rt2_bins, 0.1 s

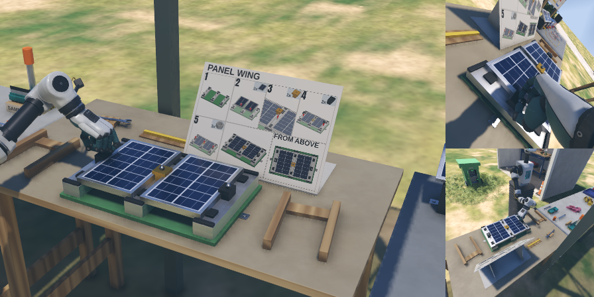R 555 -401 71, 0 0 -100, 28 -96 0, 3, tips 17 34 105, 19 60 108, 7 44 65, -9 40 58, -22 41 53. Base. Camera -515 -1292 811, 80 39 -47, 45 -90 2

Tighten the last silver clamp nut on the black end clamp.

0 128 128 129 129 128 156 242 128 127 128 128 129 129 128 128 128 128 128 128 128 128 128 128 128 128
